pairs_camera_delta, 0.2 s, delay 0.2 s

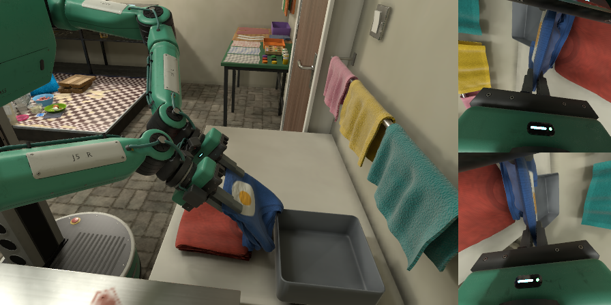R 11 120 580, 77 58 28, 63 -61 -48, 8. L 20 54 673, 78 57 28, -62 62 48, 8. Base. Camera 571, 3 -83 -55

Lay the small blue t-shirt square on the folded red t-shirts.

R: position x=-22 y=+13 z=+11 rotation rx=-0.3 ry=+0.5 rz=-0.8 grip=-2 | L: position x=-22 y=+13 z=+11 rotation rx=-0.4 ry=+0.5 rz=-0.7 grip=-2 | base forward=+0 left=+0 turn_left=+0.0
